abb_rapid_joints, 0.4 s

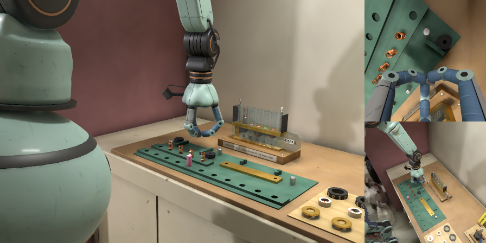R joints -11 44 104 -4 24 8, 456 94 36, -1 0 -100, 99 12 -1, 6, tips 0 -6 131, 12 6 131, -12 6 131. Torso joints 275. Base. Camera -265 -565 341, 68 68 -26, 71 -70 1
MoveAbsJ [-10.9,44.3,104.0,-3.9,24.4,7.7], vmax, fine, tool0;
g_MoveTo 5.8;
Set_thumb [0.0,-5.9,131.3];
Set_index [11.8,6.3,131.5];
Set_middle [-12.0,6.2,131.2];
Set_torso [274.7];
Set_base [0.0,0.0,0.0];

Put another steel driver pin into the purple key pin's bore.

MoveAbsJ [-14.6,42.5,106.6,-9.9,32.0,6.1], vmax, fine, tool0;
g_MoveTo 0.0;
Set_thumb [0.0,-4.5,130.5];
Set_index [7.4,4.7,129.2];
Set_middle [-8.5,5.1,129.3];
